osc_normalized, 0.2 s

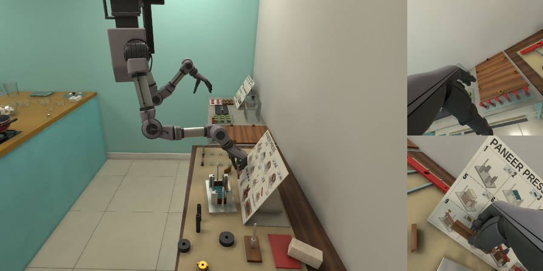R 492 -411 111, 0 0 -100, 98 -22 0, 3, tips 15 37 124, 21 55 125, 5 55 126, -12 43 55, -28 40 51. L 450 280 335, 0 0 -100, -100 0 0, 96, tips 15 12 123, 26 -105 124, 5 -106 125, -16 -106 122, -40 -102 103. Base. Camera 89 -1442 788, 19 89 -41, 98 -21 0

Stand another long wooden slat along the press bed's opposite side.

[-0.030, -0.067, 0.093, 0.000, 0.000, 0.014, 1.00, 0.000, 0.000, 0.000, 0.000, 0.000, 0.000, 0.000, 0.000, 0.000, 0.000, 0.000, 0.000, 0.000, 0.000, 0.000, 0.000, 0.000, 0.000, 0.000, 0.000, 0.000, -1.00, 0.000, 0.000, 0.000, 0.000, 0.000, 0.000, 0.000, 0.000, 0.000, 0.000, 0.000, 0.000, 0.000, 0.000, 0.000, 0.000, 0.000, 0.000]
